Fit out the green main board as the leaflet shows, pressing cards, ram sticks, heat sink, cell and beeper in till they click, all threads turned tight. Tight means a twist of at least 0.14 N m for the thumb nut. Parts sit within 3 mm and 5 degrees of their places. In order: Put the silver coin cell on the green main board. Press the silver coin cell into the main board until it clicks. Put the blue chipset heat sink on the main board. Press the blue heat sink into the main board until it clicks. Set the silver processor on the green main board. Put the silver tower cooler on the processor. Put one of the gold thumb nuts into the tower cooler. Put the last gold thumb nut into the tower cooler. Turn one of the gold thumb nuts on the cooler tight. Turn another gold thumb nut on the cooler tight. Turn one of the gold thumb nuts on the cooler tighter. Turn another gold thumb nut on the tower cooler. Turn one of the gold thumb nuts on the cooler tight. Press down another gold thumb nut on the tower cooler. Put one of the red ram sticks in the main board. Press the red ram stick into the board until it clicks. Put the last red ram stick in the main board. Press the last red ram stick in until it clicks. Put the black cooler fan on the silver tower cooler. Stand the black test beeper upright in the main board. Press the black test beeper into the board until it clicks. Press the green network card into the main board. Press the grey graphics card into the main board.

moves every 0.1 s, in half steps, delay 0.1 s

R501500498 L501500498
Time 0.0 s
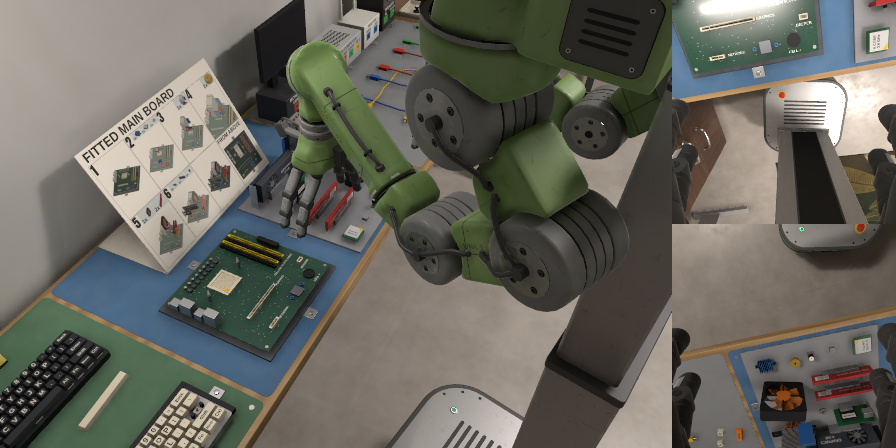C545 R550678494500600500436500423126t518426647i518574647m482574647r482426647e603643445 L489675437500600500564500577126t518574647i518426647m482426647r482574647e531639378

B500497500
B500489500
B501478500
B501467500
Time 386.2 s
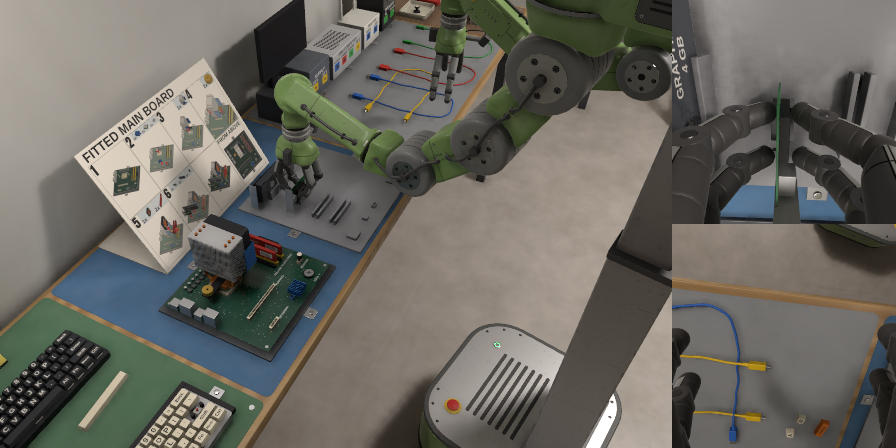C545 R566699575500600500466500406126t518426647i518574647m482574647r482426647e617661523 L474728509498600501588502453007t518511647i518488647m482487646r482513646e535673460

Lt500500499i500501499m500505500r500496500
Lt500501499i500500499m500499500r500496500
Lm500499499r500498500
Lt500481491i500526487m500524487r500478488
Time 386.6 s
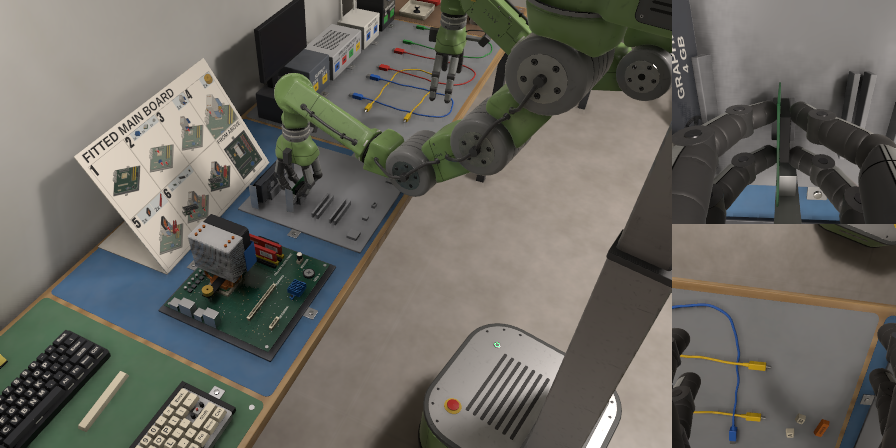C545 R566699575500600500466500406126t518426647i518574647m482574647r482426647e617661523 L474728509498600501588502453008t518511646i518488647m482488647r482510647e535673460

Lt500467481i500545469m500543470r500460471
Lt500468480i500544467m500543469r500460469
Lt500468479i500546465m500543467r500459468
L503492499t499465475i500549459m500546462r500457464
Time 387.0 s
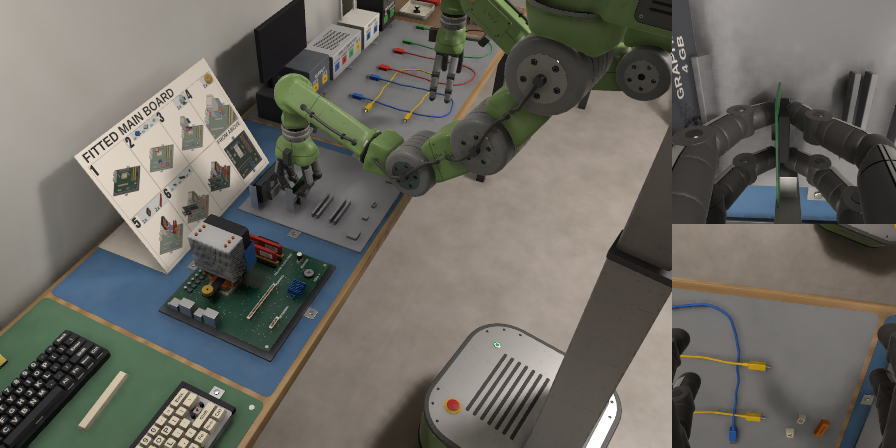C545 R566699575500600500466500406126t518426647i518574647m482574647r482426647e617661523 L474728509498600501588502453002t519508646i518490646m482491645r482507645e535673460

L503486499t499462471i500552452m500549455r500454457
L503472499t499461469i500553448m500551452r500453454
L503460499
L503458499
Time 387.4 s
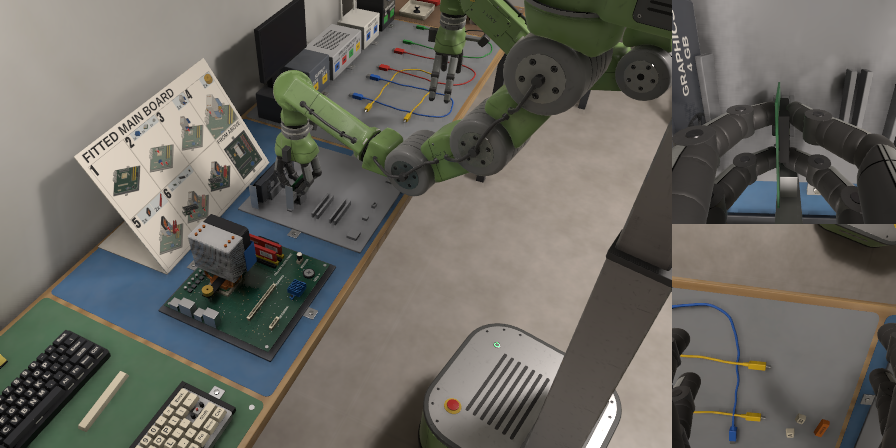C545 R566699575500600500466500406126t518426647i518574647m482574647r482426647e618661523 L474724509499600501588502452001t519507645i518490646m482492645r482507645e534673460

L501466498m500549454
L500484500i500553450m500547456
Lt498462471i500551454m500543462r500454458
Lt498467477i500547463m500537471r500459467
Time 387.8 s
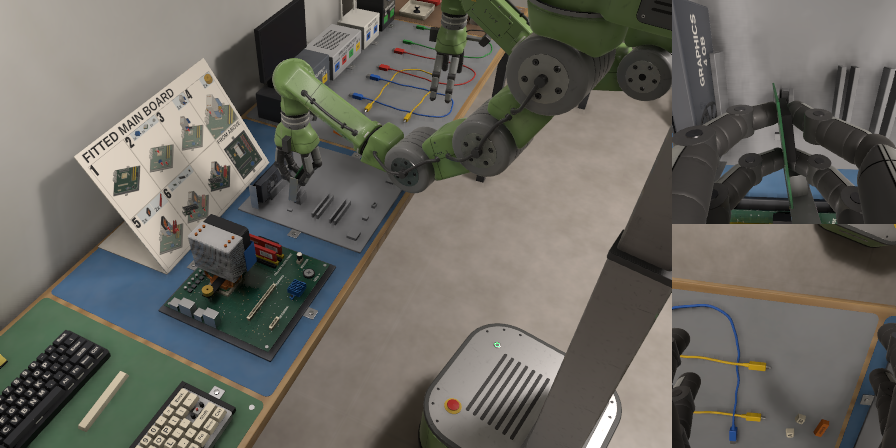C545 R566699575500600500466500406126t518426647i518574647m482574647r482426647e617661523 L474720509498600501588502453001t520508645i518491645m482496644r482507645e534672460

Lt498470481i500543469m500533477r500463473
Lt498469480
Lr500463472
L504496497
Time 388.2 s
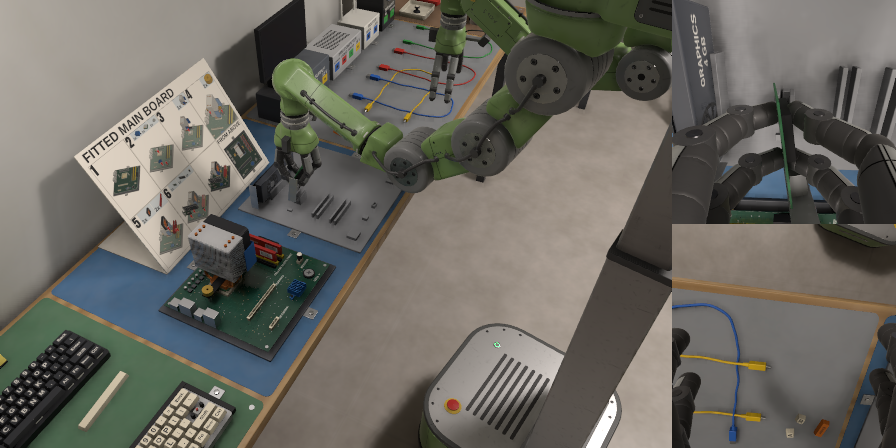C545 R566699575500600500466500406126t518426647i518574647m482574647r482426647e617661523 L474720509498600501588502453002t519508646i518491646m482496644r482507645e534672460

hold
hold
hold
L504496487
L508492470
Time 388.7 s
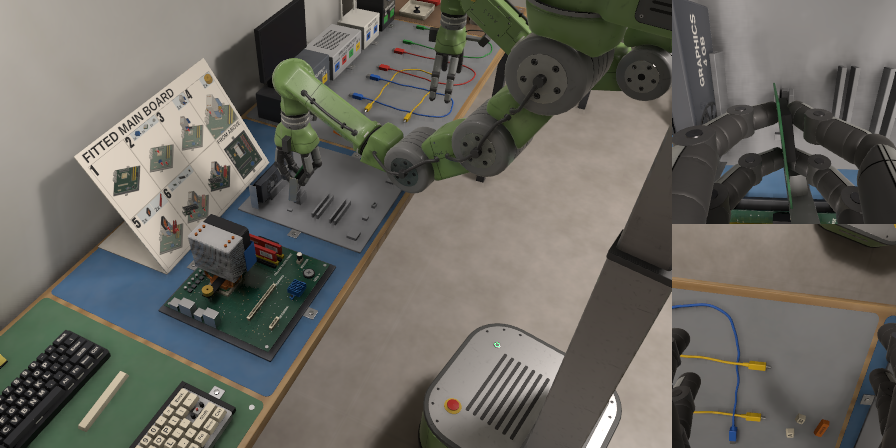C545 R566699575500600500466500406126t518426647i518574647m482574647r482426647e617661523 L474720509498600501588502453002t519508646i518491646m482496644r482507645e534672460

L512488448499502497500
L513484426499504497500
L512482410499504497500t498467477i501545465m501535474r501461469
L509484398497504496500t498464473i501549459m501539469r501457464
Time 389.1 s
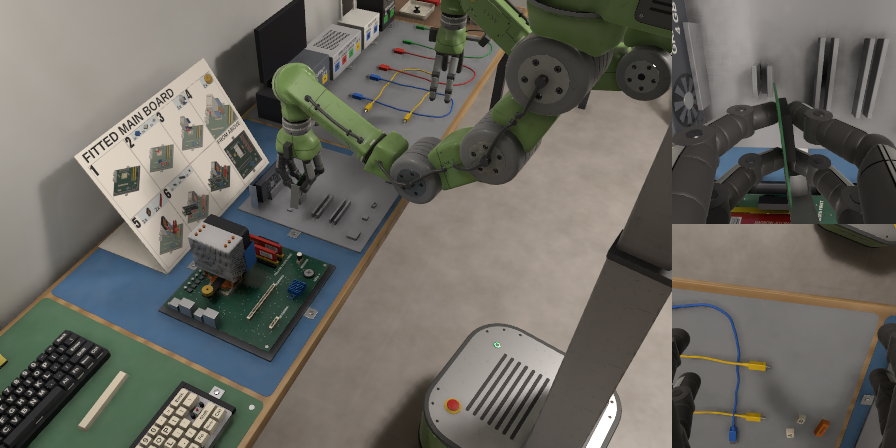C545 R566699575500600500466500406126t518426647i518574647m482574647r482426647e617661523 L477717494499600501587501451001t519508646i518491646m482496644r482507645e538676452

L504486393498504495500t498461468i501552452m501543462r501454457
L502488394498504495500t498460466i501553449m501544459r501452454
L497488394497504496500m501544460
L495490394497504496500t498460467m501544460r501453455
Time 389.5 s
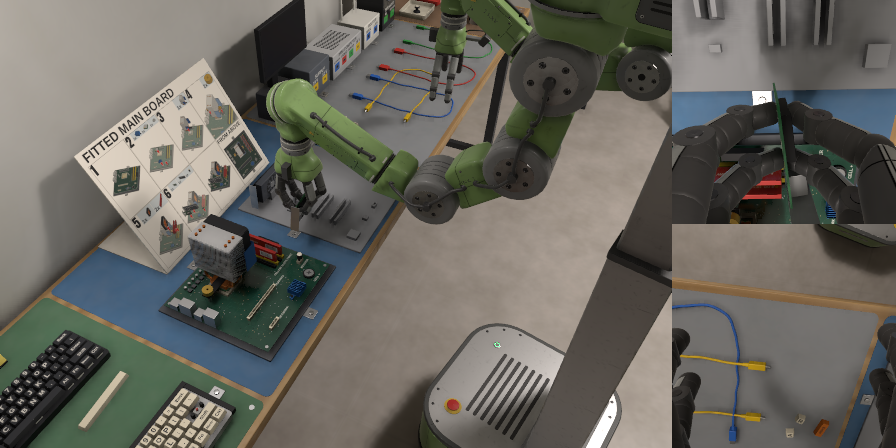C545 R566699575500600500466500406126t518426647i518574647m482574647r482426647e617661523 L477714475502600501586499449001t519508645i518490645m482496644r482506645e542676442

L493492395495504496500
L489494393495504496500
L488496395497504496500
L486500394497504496500t498463471i501550456m501541466r501456461
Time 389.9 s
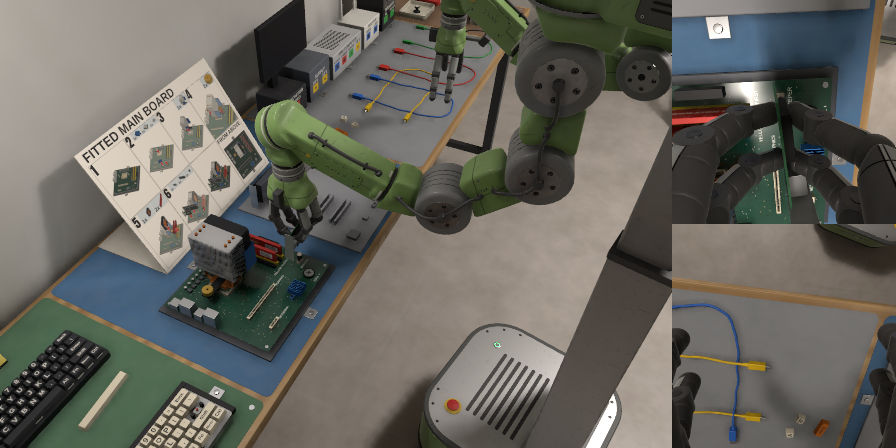C545 R566699575500600500466500406126t518426647i518574647m482574647r482426647e617661523 L475713452505600499584496446001t519507645i518490645m482496644r482506645e543674434

L481502396497506496500t498460467i501553450m501544461r501453455
L478506398497506496500i501553450m501544461r501453455
L473510403497504496500i501553450m501544461r501453455
L472518411496504498500i501553450m501544461r501453455
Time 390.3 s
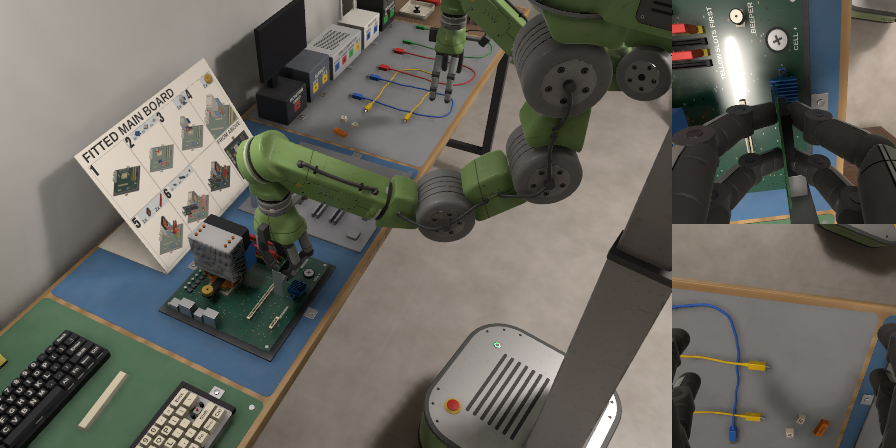C545 R566699575500600500466500406126t518426647i518574647m482574647r482426647e617661523 L470715427508600498582492443001t519507645i518490645m482496644r482506645e539672428

L474524430496504498500
L479526450
L487520472
L494514488
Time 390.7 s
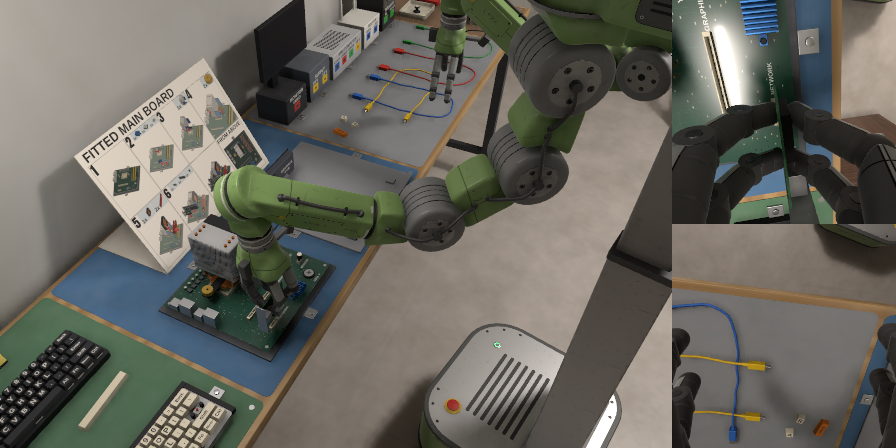C545 R566699575500600500466500406126t518426647i518574647m482574647r482426647e617661523 L465720416509600497581491441001t519507645i518490645m482496644r482506645e534673424

L501506498t498462469i501551454m501542465r501455459
Lt498466475i501547463m501536474r501460468
Lt498469479i501543469m501532479r501464473e504460502
Li501544467m501532479r501464473
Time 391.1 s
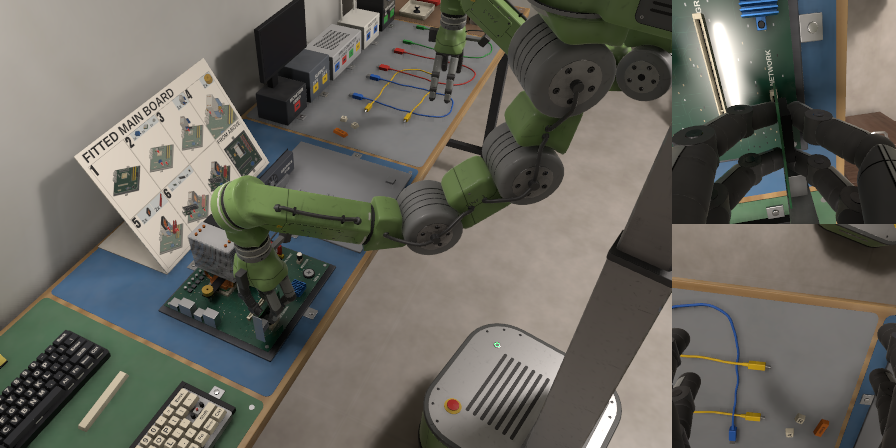C545 R566699575500600500466500406126t518426647i518574647m482574647r482426647e617661523 L464721415509600496581491442001t519508645i518490646m482495644r482506645e534674424

Li501544467m501532478r501463472e503458499
Li501544467m501532478r501463473e503458499
L502498501t498468478i501544467m501532478r501463473
Li501544467m501532478r501463473
Li501544467m502532478r501463473
Li501544467m502532479r501463473
L502498501i501544467m502532479r501463473
Li501544467m502532479r501463473
L504502502i501544467m502532479r502463473
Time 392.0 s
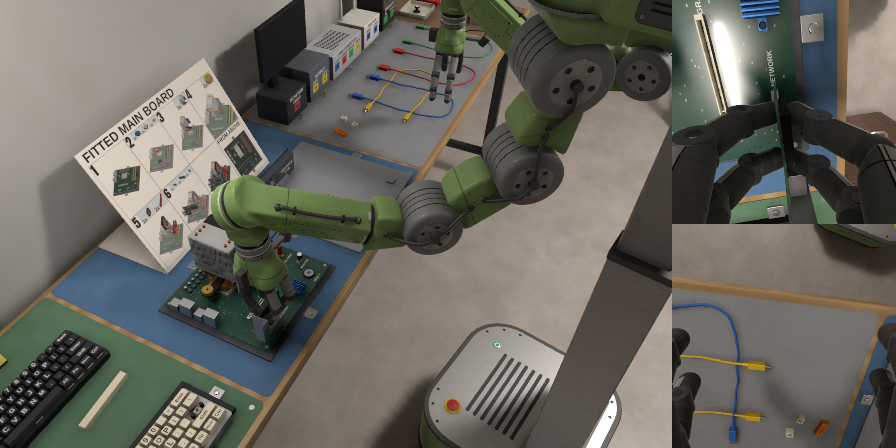C545 R566699575500600500466500406126t518426647i518574647m482574647r482426647e617661523 L464721416509600496581491442001t519508645i518490646m482495645r482506645e534674424

L505510503503500504500i501544467m502532479r502463473
L505516503504500506500i501544467m502532479r502463473
L504516502i501544467m502532479r502463473
L502512501i501544467m502532479r502464473
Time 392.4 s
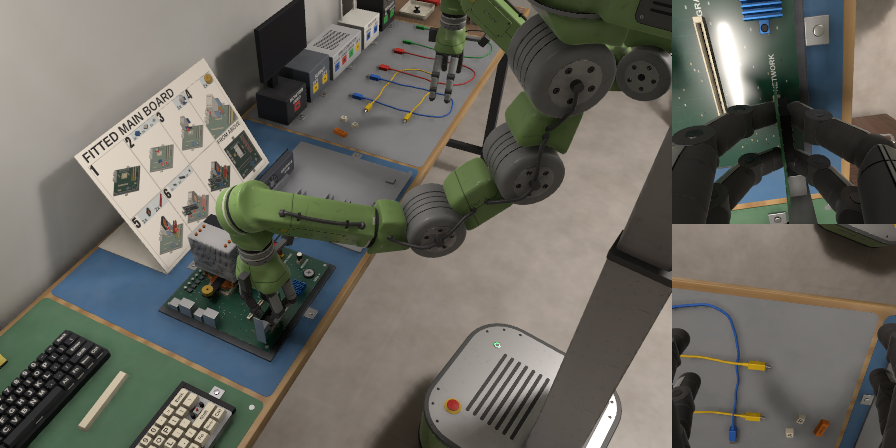C545 R566699575500600500466500406126t518426647i518574647m482574647r482426647e617661523 L465724416506600498581494442001t519508645i518490646m482495645r482506645e536676424

Li502544467m502532479r502464473
Lt498466476i501546464m502534476r502461470
Lt498463471i501549457m502539470r501457464
Lt498461468i501552451m501543465r501454458
L504506500t498460465i501553447m501544461r501453455
L504512500i501553448m501544462r501453455
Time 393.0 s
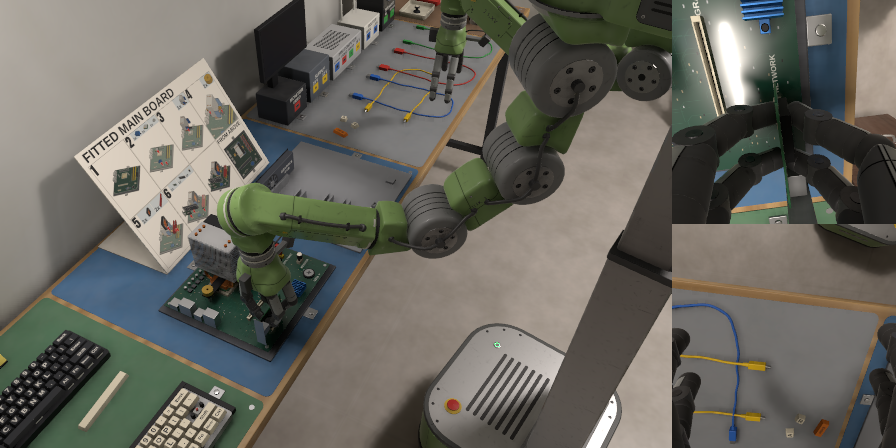C545 R566699575500600500466500406126t518426647i518574647m482574647r482426647e617661523 L464725416506600498581494441001t519507645i518490645m482495644r482506645e536676424

L506520501t498460466i501553449m501544462r501453456
L509530500i501553449m501544462r501453456
L511540501t499461470i500553451m500546454r500453454
L513546502
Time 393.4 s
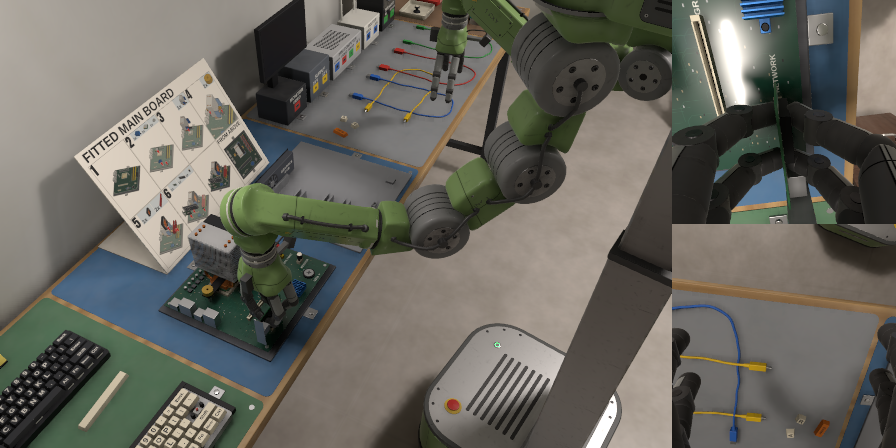C545 R567699575500600500466500406126t518426647i518574647m482574647r482426647e617661523 L465725416504600498581495442001t519507645i518491645m482496644r482506644e537677424

L513548502
hold
hold
L511534501
L506522501
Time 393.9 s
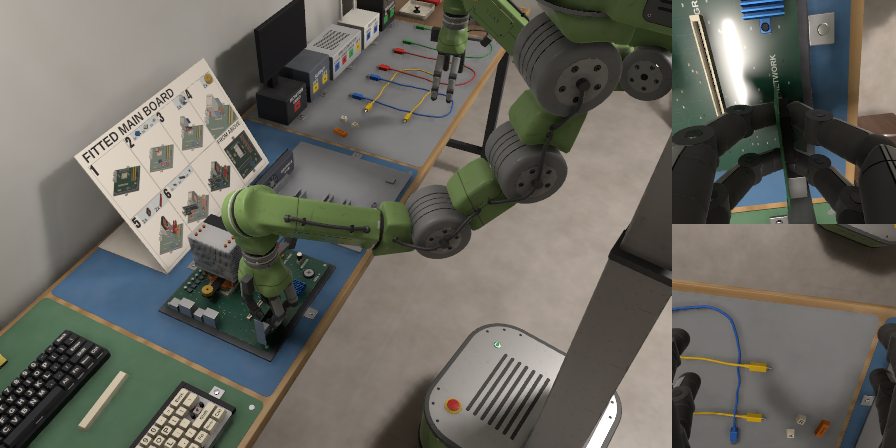C545 R567699575500600500466500406126t518426647i518574647m482574647r482426647e617661523 L465725416504600498581496441001t519507645i518491645m482496644r482506644e536677424

L504508500
L503494499
L502488501
L502484501
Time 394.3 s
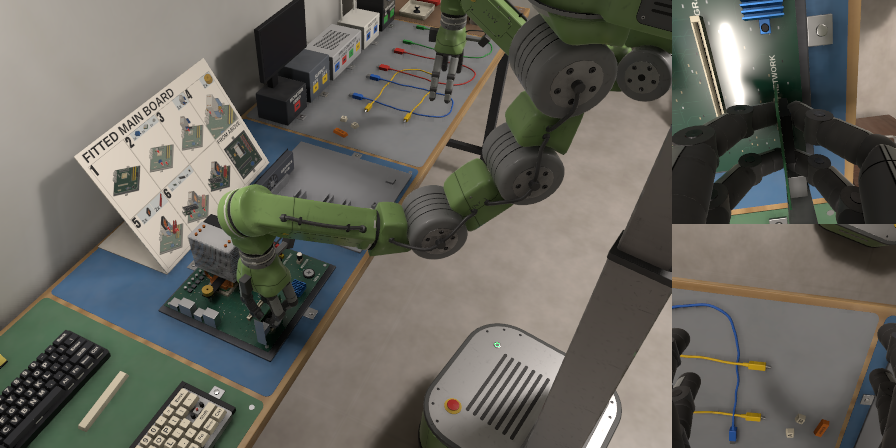C545 R565699575500600500466500406126t518426647i518574647m482574647r482426647e617661523 L464725416507600498581494441001t519508645i518491645m482496644r482506644e536677424

hold
hold
hold
hold
L502490501
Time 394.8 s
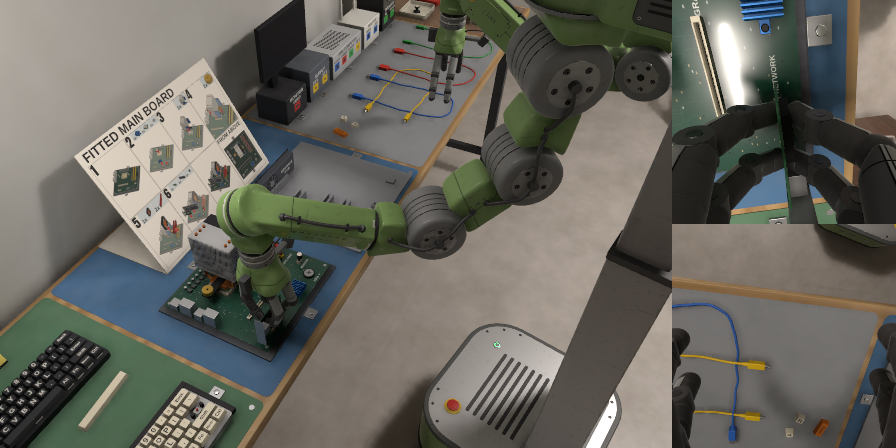C545 R566699575500600500466500406126t518426647i518574647m482574647r482426647e617661523 L464725416506600498581494442001t519508645i518491645m482496644r482506645e537677424

L502496501t499468479i500544466m500538469r500460468
Lt500488494i500518492m500515492r500484492
Lt500501500i500500501m500500501r500500501
Lt500501500i500499500m500499500r500501500
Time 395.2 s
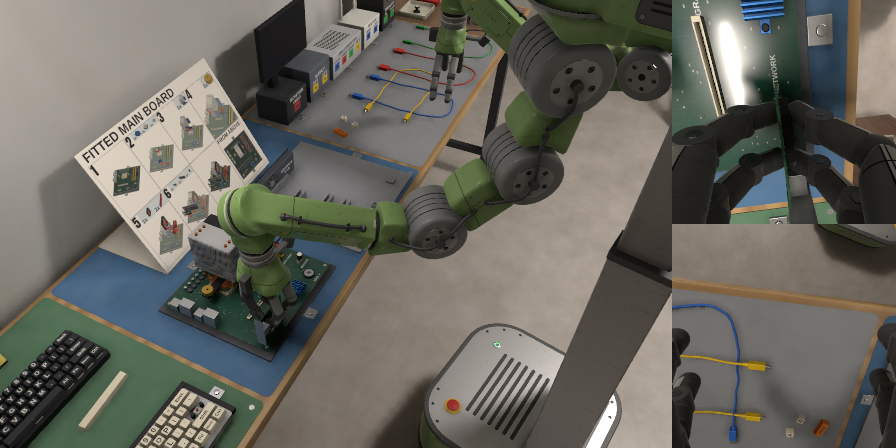C545 R566698575500600500466500406126t518426647i518574647m482574647r482426647e617661523 L464725416506600498581494442004t520510646i518490646m482495645r482508646e536677424

L504500500t499501499i500499499m500499499r500501499
Lt499501499i500498499m500498499r500501499
Lt499505500i500495500m500493500r500506500
Lt499511500i500490500m500486501r500512500
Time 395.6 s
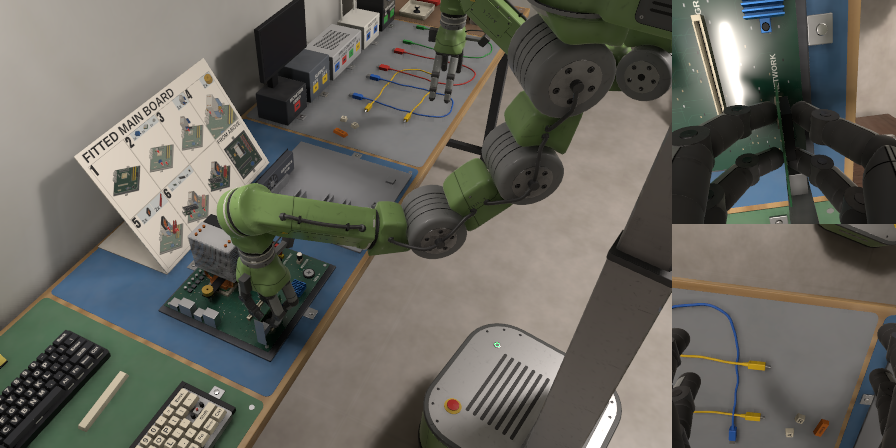C545 R566699575500600500466500406126t518426647i518574647m482574647r482426647e617661523 L464725416506600498581494441010t519513645i518487646m482492644r482509645e536677424

Lt500509501i500492501m500488502r500515501
Lt500505501r500515501
Lm500496501r500506501
Lr500500501
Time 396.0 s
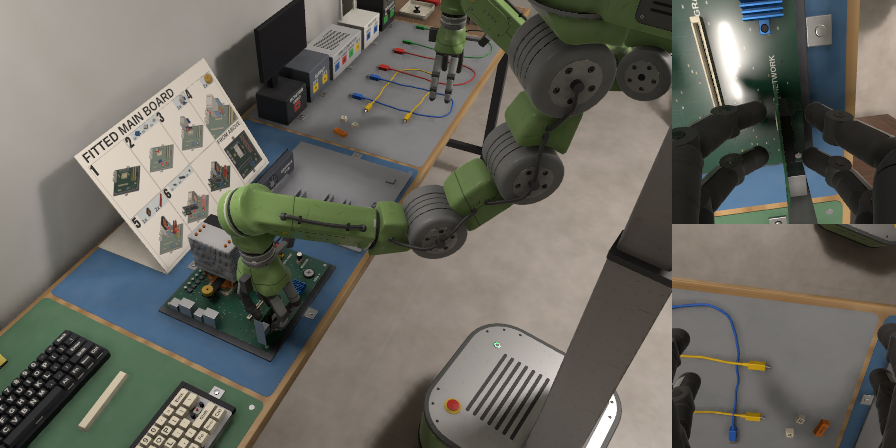C545 R566699575500600500466500406126t518426647i518574647m482574647r482426647e617661523 L465725416506600498581494442026t519521647i518480647m482480646r482525646e536677424

Lr500497500
Lr500497500
hold
L502496501
L502490501
